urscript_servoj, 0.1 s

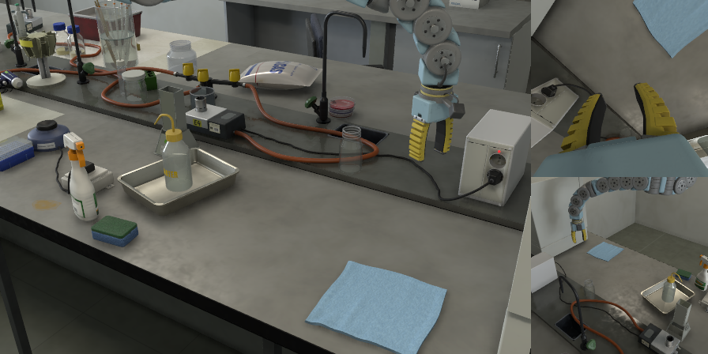R joints -45 32 21 -7 -5 -23 54, 752 174 1125, 0 0 -100, -76 -65 0, 50. Torso joints 522. Base. Camera 613 -1057 1727, -16 86 -48, 99 16 -3
servoj([-0.7860, 0.5658, 0.3732, -0.1203, -0.0925, -0.3948, 0.9443])
rq_move(116)
set_torso([0.522])
set_base([0.000, 0.000, 0.0000])

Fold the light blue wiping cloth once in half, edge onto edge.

servoj([-0.7593, 0.5655, 0.3745, -0.1372, -0.0949, -0.3720, 0.8608])
rq_move(118)
set_base([0.000, 0.000, -0.0005])
